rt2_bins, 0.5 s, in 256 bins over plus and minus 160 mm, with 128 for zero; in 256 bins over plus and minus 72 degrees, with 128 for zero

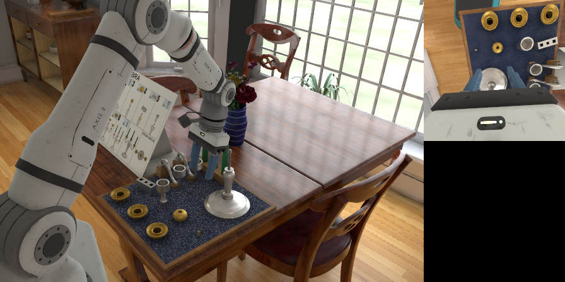R 481 290 164, -22 -6 -97, -27 96 0, 58. Base. Camera 109 -573 787, 37 79 -49, 91 -41 3

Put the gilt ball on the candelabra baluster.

0 85 127 65 133 109 127 121 128 128 128
